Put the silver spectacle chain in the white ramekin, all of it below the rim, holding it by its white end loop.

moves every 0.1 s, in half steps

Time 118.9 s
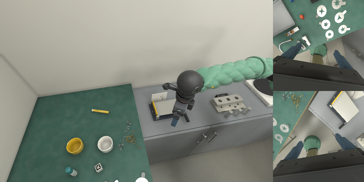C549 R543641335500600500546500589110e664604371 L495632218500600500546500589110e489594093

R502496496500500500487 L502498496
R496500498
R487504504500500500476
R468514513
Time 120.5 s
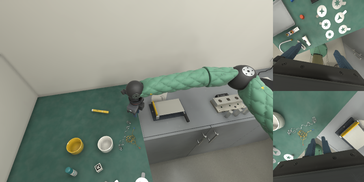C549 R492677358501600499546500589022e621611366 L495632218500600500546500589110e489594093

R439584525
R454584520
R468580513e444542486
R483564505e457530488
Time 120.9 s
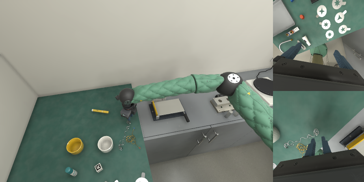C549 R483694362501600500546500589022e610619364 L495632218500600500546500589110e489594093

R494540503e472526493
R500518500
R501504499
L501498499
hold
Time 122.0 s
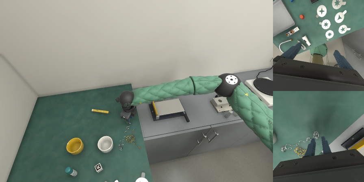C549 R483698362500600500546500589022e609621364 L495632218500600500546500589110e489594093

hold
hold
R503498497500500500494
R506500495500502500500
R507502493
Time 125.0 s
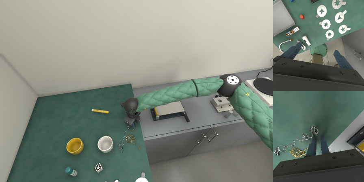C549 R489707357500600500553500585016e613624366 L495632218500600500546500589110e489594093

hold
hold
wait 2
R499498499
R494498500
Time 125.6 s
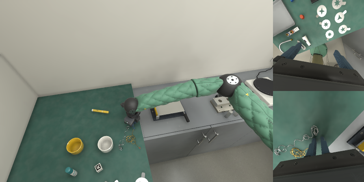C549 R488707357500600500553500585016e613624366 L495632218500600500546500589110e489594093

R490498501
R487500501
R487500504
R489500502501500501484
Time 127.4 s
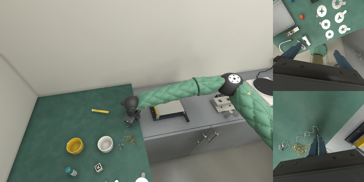C549 R489700357500600500553500585006e614623366 L495632218500600500546500589110e489594093

R490412480e478470485
R484402471e473458479
R479394462501500501500
R477398456
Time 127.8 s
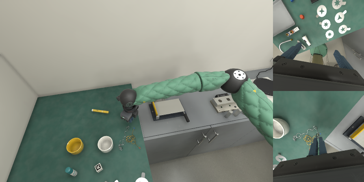C549 R485680351499600500553500585006e613614363 L495632218500600500546500589110e489594093

R474398451503500503500
R473398449503500506500
R471398445501500507500e465460470
R473396443502500509500e463456469
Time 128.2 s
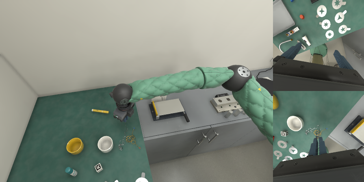C549 R480662342496600501553501585006e608605359 L495632218500600500546500589110e489594093

R476398444504500510500e466458469
R479398444505500512500e470462470
R480396445505500512500e475462469
R484398450504500513500e476462471
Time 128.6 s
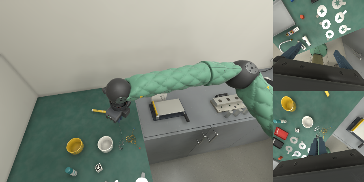C549 R474639329488599505553502585006e606595353 L495632217500600500546500589110e489594093

R486398458505500514500
R489400464505500514500
R492396470506500516500
R495396480506500516500e493464477
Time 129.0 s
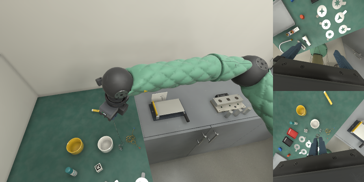C549 R472618322477597509552505585006e606586349 L495632217500600500546500589110e489594093

R499398490506500516500e498466480
R502398496506500516500e499470482
R503400500506500516500e499474482
R501398501506500516500e498472480
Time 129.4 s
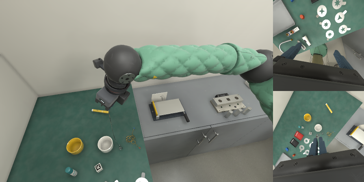C549 R471598321467593513552507585006e609578346 L495632217500600500546500589110e489594093

R500396500506500516500e497472479
R501394499505500514500e493472477
R503398500505500514500e493474477
R503398500505500514500e491474476
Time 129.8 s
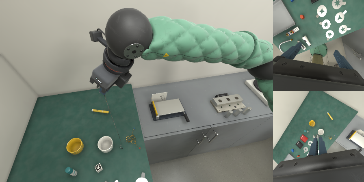C549 R471576321457589516551509586006e611571342 L495632217500600500546500589110e489594093

R503398500505500514500e486474472
R501398499505500512500e482474468
R500396500504500510500e476472465
R497396500504500510500e469472460
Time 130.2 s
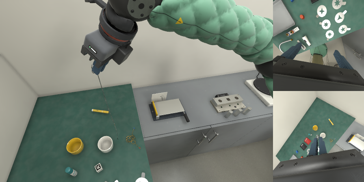C549 R471555321450585518550511586006e611564336 L495632217500600500546500589110e489594093

R492398500502500509500e463472453
R487402498504500507500
R483408496
R479418498
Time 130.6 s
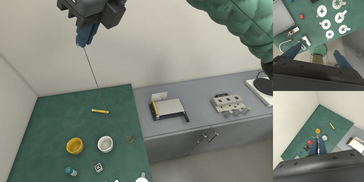C549 R468538321447583520549511586006e605557326 L495632217500600500546500589110e489594093

R476444500
R476464500
R477484502
R477494502
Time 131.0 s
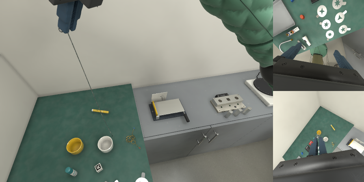C549 R461530321447583520549511586006e597554317 L495632217500600500546500589110e489594093

R477498502500500503500
R477498499
R477496499
R478496496
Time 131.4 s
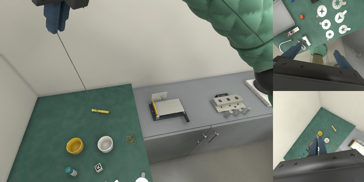C549 R455530321446582520549511586006e592554312 L495632217500600500546500589110e489594093

R480498499
R484498501
R491498502
R497498503
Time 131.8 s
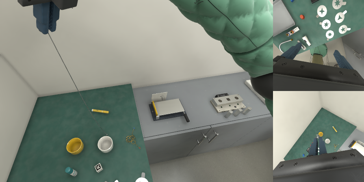C549 R451530320446582520549511586006e587555308 L495632217500600500546500589110e489594093

R500498503
hold
hold
hold
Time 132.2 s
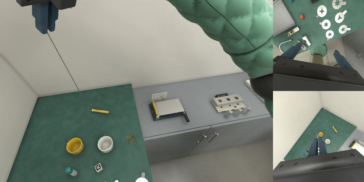C549 R451530321446582520549511586006e586555308 L495632217500600500546500589110e489594093

hold
hold
R506498500
hold
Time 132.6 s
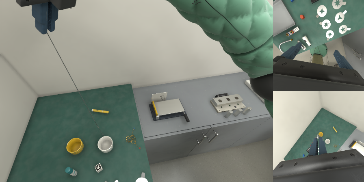C549 R451530321446582520549511586006e586555308 L495632217500600500546500589110e489594093

hold
hold
hold
hold
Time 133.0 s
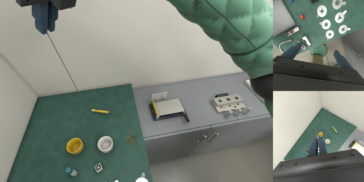C549 R451530321446582520549511586006e586555308 L495632217500600500546500589110e489594093

hold
hold
hold
hold
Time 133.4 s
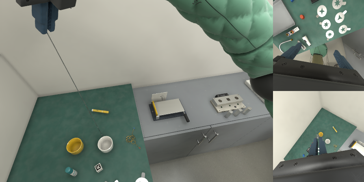C549 R451530321446582520549511586006e586555308 L495632217500600500546500589110e489594093

hold
hold
hold
hold
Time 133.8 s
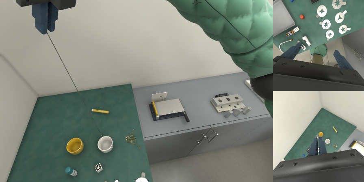C549 R451530321446582520549511586006e586555308 L495632217500600500546500589110e489594093

hold
hold
hold
hold
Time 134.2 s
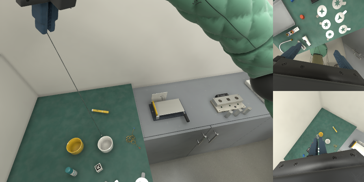C549 R451530321446582520549511586006e586555308 L495632217500600500546500589110e489594093

hold
hold
hold
hold
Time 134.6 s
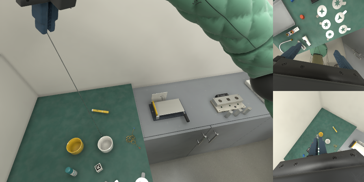C549 R451530321446582520549511586006e586555308 L495632217500600500546500589110e489594093

hold
hold
hold
hold
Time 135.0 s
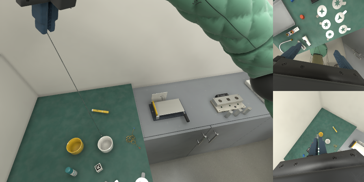C549 R451530321446582520549511586006e586555308 L495632217500600500546500589110e489594093

hold
hold
hold
hold
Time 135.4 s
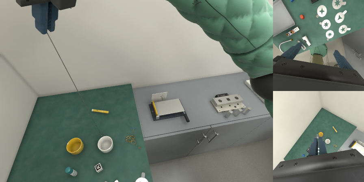C549 R451530321446582520549511586006e586555308 L495632217500600500546500589110e489594093

hold
hold
hold
hold
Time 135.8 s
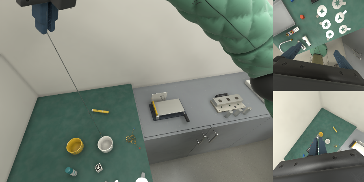C549 R451530321446582520549511586006e586555308 L495632217500600500546500589110e489594093

hold
R506506500
R506516500
R506534503
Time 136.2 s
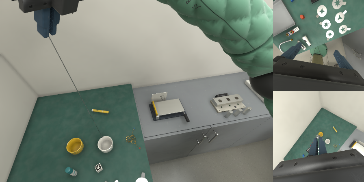C549 R451532320446582520549511586006e587556309 L495632217500600500546500589110e489594093

R506552503499500499500
R504574504499500496500
R503588503497500494500e498536540
R503598503496500493500e498538540
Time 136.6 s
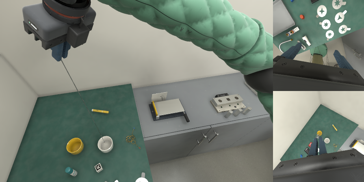C549 R451549321449584520550510586006e591560319 L495632217500600500546500589110e489594093

R504594502496500493500
R506596500496500490500
R506598500495500488500
R506596500494500487500
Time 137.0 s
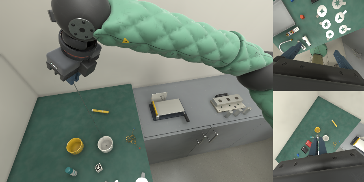C549 R451569321455587517551509586006e593567327 L495632217500600500546500589110e489594093

R506598500495500486500
R504596499494500484500
R504594502494500484500e471542510
R504596502494500484500e470542508
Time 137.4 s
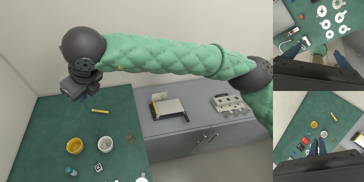C549 R451590321465593514552507585006e591575333 L495632217500600500546500589110e489594093

R506594500494500484500e469544507
R504598499494500484500
R504596499494500484500
R504596502494498484500
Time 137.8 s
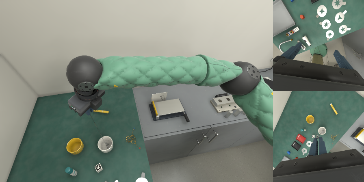C549 R451611321476597510552505585006e588582336 L495632217500600500546500589110e489594093

R504598502494500484500
R504596502494500484500e462548497
R504594499494500484500
R504594499495500486500
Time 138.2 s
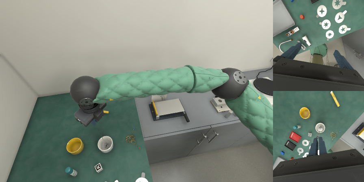C549 R451632321487599505553502585006e584591337 L495632217500600500546500589110e489594093

R504598499495500486500
R504596502495500488500
R504598502495500488500
R504598502496500490500e466554496
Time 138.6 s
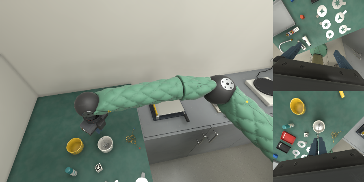C549 R451652321496600502553501585006e580601339 L495632217500600500546500589110e489594093

R503598500498500491500e468552494
R503596500497500494500e469554496
R503596500
R503596500499500499500
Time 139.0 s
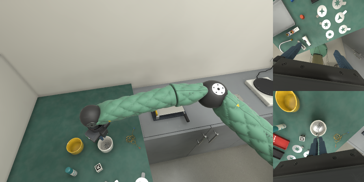C549 R451670321500600501553500585006e578609341 L495632217500600500546500589110e489594092

R501600501
R498596504
R498596504
R497582503e474550489
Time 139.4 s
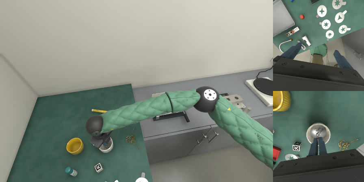C549 R450694321501600500553500585006e576620342 L495632217500600500546500589110e489594092

R500562503
R501538501
R503524500
R503510500
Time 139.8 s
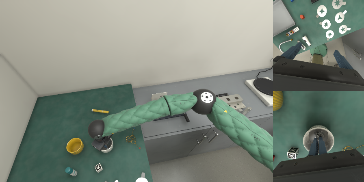C549 R450702322500600500553500585006e574624342 L495632217500600500546500589110e489594092

hold
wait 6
R504496502500500500513
hold
hold
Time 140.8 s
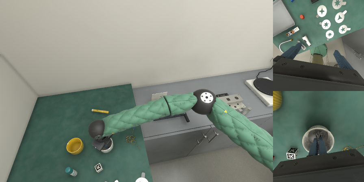C549 R450702322500600500553500585009e574625342 L495632217500600500546500589110e489594092

R503498500
hold
hold
R503488500
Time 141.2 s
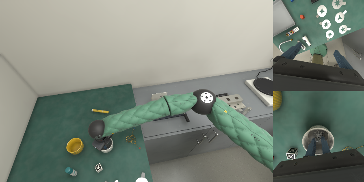C549 R450703322500600500553500585019e574625342 L495632217500600500546500589110e489594092

R503474500
R503452500
R503432500
R503412500500500500521
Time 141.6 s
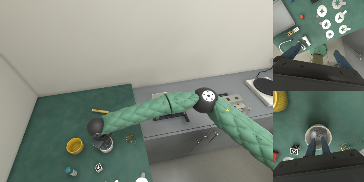C549 R450694322500600500553500585019e575621342 L495632217500600500546500589110e489594092

R503398500e487464480
R503394500500500500540
R503394500500500500538
R503412500500500500531
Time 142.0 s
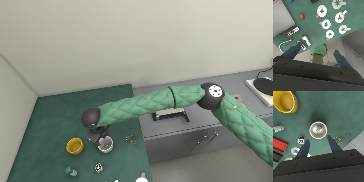C549 R450674322500600500553500585065e577611340 L495632217500600500546500589110e489594092

R503430500
R501454501
R504478502
hold
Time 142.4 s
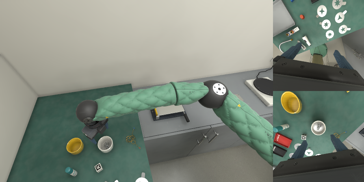C549 R450664322500600500553500585080e577608339 L495632217500600500546500589110e489594093

hold
hold
hold
hold
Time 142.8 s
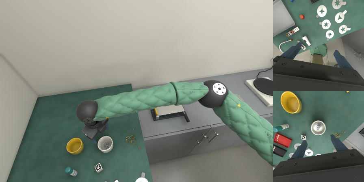C549 R450664322500600500553500585080e577608339 L495632217500600500546500589110e489594093

hold
hold
hold
hold
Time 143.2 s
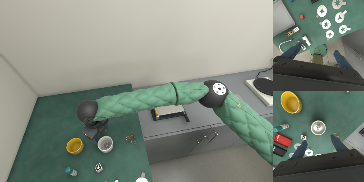C549 R450664322500600500553500585080e577608339 L495632217500600500546500589110e489594092

hold
hold
hold
hold
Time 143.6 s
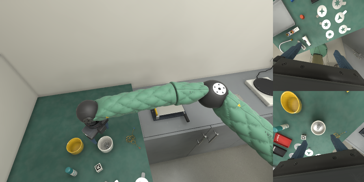C549 R450664322500600500553500585080e577608339 L495632217500600500546500589110e489594092

hold
hold
hold
hold
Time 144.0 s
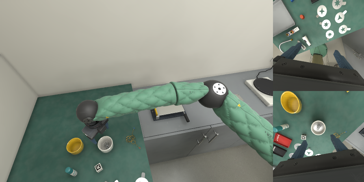C549 R450664322500600500553500585080e577608339 L495632217500600500546500589110e489594092

done
